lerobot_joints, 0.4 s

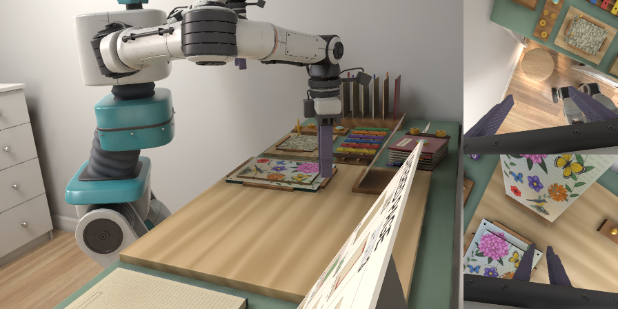R joints 100 56 -108 97 -86 80 50, 477 -309 870, 0 0 -100, -16 -99 0, 27. L joints 111 69 -84 114 -72 110 -132, 370 328 1054, 0 0 -100, 0 -100 0, 128. Torso joints 330. Base. Camera 208 -1203 1203, 7 95 -30, 99 -9 -7
{"right_j1.pos": 99.8, "right_j2.pos": 55.5, "right_j3.pos": -107.7, "right_j4.pos": 97.2, "right_j5.pos": -85.6, "right_j6.pos": 79.7, "right_j7.pos": 49.5, "right_grip.pos": 21, "left_j1.pos": 111.1, "left_j2.pos": 69.3, "left_j3.pos": -83.9, "left_j4.pos": 113.7, "left_j5.pos": -71.9, "left_j6.pos": 110.2, "left_j7.pos": -131.9, "left_grip.pos": 100, "t1.pos": 330.1, "forward.pos": 0.0, "left.pos": 0.0, "turn_left.pos": 0.0}

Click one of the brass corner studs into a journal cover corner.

{"right_j1.pos": 98.0, "right_j2.pos": 60.2, "right_j3.pos": -105.6, "right_j4.pos": 88.6, "right_j5.pos": -85.7, "right_j6.pos": 81.5, "right_j7.pos": -3.7, "right_grip.pos": 21, "left_j1.pos": 111.1, "left_j2.pos": 69.2, "left_j3.pos": -83.9, "left_j4.pos": 113.7, "left_j5.pos": -71.9, "left_j6.pos": 110.2, "left_j7.pos": -131.9, "left_grip.pos": 100, "t1.pos": 330.1, "forward.pos": -0.1, "left.pos": 0.0, "turn_left.pos": 0.0}
